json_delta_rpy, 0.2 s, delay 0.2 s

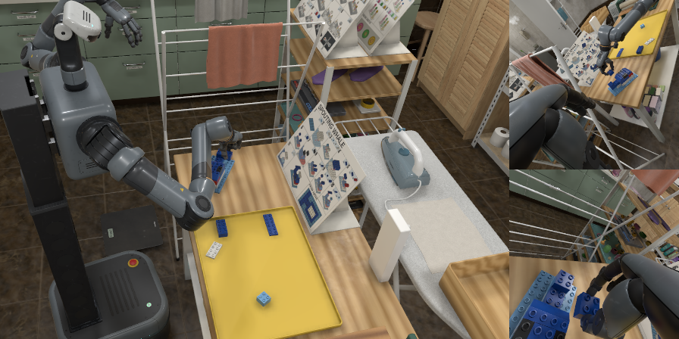R 533 -26 913, -1 0 -100, 80 60 -1, 13, tips 16 26 123, 25 67 125, 6 45 64, -13 42 57. L 280 410 1205, 0 0 -100, -66 75 0, 96, tips 17 13 122, 29 -106 123, 6 -107 125, -18 -107 121. Base. Camera -72 -1281 2129, 37 63 -68, 89 -44 7

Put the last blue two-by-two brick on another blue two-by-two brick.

{"right": {"position": {"x": 0.8, "y": 15.0, "z": -5.6}, "rotation": {"roll": 0.2, "pitch": -0.1, "yaw": -0.2}, "grip": 0.00}}
